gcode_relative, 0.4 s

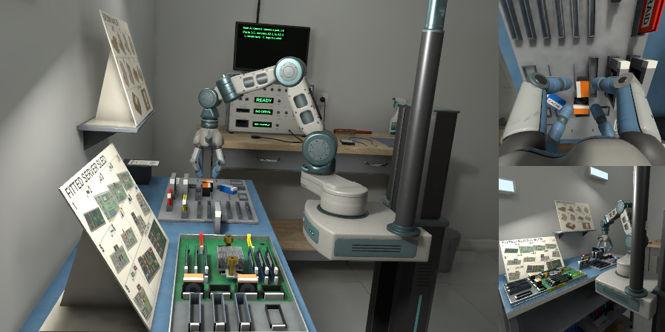R 469 -289 100, 0 1 -100, 68 -73 -1, 55, tips 0 -37 157, 36 0 157, 0 37 157, -36 0 157. Base. Camera 513 1277 486, -12 -97 -22, -99 11 7

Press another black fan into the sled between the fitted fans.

G91 G1 X-2.5 Y-55.7 Z-25.5 A0.0 B0.0 C0.0 S54.5
